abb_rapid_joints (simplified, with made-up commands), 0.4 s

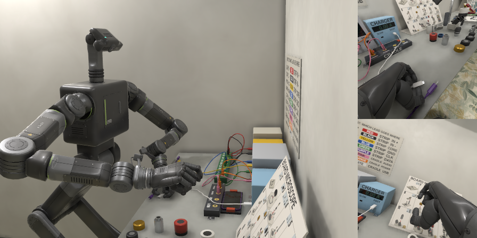R joints 34 76 -49 104 -70 -11 161, 556 -337 937, 64 41 -65, 71 0 71, 15, tips 17 26 106, 17 68 108, 7 44 74, -10 40 66, -21 39 59. L joints 46 29 -89 119 9 -57 93, 314 -75 746, -13 -47 -87, -96 29 -1, 11, tips 18 -29 106, 17 -65 108, 6 -44 74, -10 -40 66, -21 -39 60. Torso joints 263. Base. Camera 841 -1206 1339, -35 91 -21, 94 34 -5
T_ROB_R: MoveAbsJ [34.3,75.6,-49.3,103.9,-69.9,-10.7,161.1], v10, fine, tool0;
T_ROB_R: g_MoveTo 15.0;
T_ROB_R: Set_thumb [16.6,25.9,106.0];
T_ROB_R: Set_index [17.2,68.0,107.7];
T_ROB_R: Set_middle [6.5,43.7,73.8];
T_ROB_R: Set_ring [-9.7,40.2,65.9];
T_ROB_R: Set_little [-21.4,39.0,59.2];
T_ROB_L: MoveAbsJ [46.0,28.6,-89.3,118.8,8.8,-57.1,92.9], v10, fine, tool0;
T_ROB_L: g_MoveTo 11.0;
T_ROB_L: Set_thumb [17.8,-28.5,105.9];
T_ROB_L: Set_index [17.5,-65.3,107.5];
T_ROB_L: Set_middle [6.0,-43.8,73.8];
T_ROB_L: Set_ring [-9.9,-40.1,66.2];
T_ROB_L: Set_little [-21.0,-39.4,59.6];
Set_torso [262.8];
Set_base [0.0,0.0,0.0];

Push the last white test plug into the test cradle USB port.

T_ROB_R: MoveAbsJ [34.3,75.6,-49.2,103.9,-70.0,-10.6,161.2], v10, fine, tool0;
T_ROB_R: Set_index [16.7,68.1,107.0];
T_ROB_R: Set_middle [6.5,43.7,73.9];
T_ROB_R: Set_little [-21.2,39.1,59.2];
T_ROB_L: MoveAbsJ [45.6,28.4,-89.5,118.0,8.5,-56.8,93.0], v20, fine, tool0;
T_ROB_L: g_MoveTo 3.7;
T_ROB_L: Set_thumb [17.8,-33.5,105.9];
T_ROB_L: Set_index [18.4,-59.3,107.9];
T_ROB_L: Set_middle [5.7,-44.0,73.2];
T_ROB_L: Set_ring [-9.9,-40.1,65.9];
T_ROB_L: Set_little [-20.7,-39.4,59.7];
